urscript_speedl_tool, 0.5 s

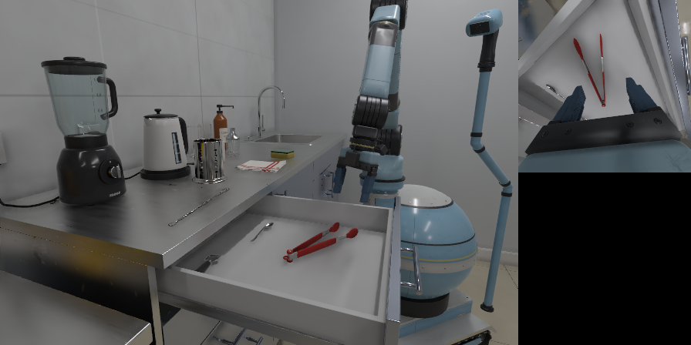R 248 257 816, -20 98 -6, 67 9 -74, 75. Camera 407, 0 23 97, 100 2 0

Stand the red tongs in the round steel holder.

speedl(in_tool([0.013, -0.056, 0.003, -0.14, 0.01, 0.07]), a=5)
rq_move(52)
